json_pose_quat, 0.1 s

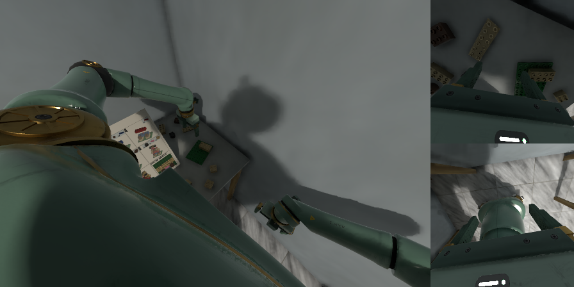R 321 -70 724, 0 0 -100, 0 -100 0, 110. L 408 470 825, 1 1 -100, -1 -100 -1, 83. Base. Head 40 54. Camera 108 47 1404, 44 37 -81, 64 -77 0
{"right": {"position": [0.321, -0.070, 0.724], "rotation": [0.001, -1.000, 0.000, 0.001], "gripper": 0.110}, "left": {"position": [0.408, 0.470, 0.825], "rotation": [0.007, -1.000, 0.004, -0.005], "gripper": 0.083}, "base": [0.000, 0.000, 0.000], "head": [0.699, 0.951]}

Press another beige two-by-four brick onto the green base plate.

{"left": {"position": [0.398, 0.524, 0.824], "rotation": [0.013, -0.998, 0.061, -0.006]}, "head": [0.698, 0.951]}
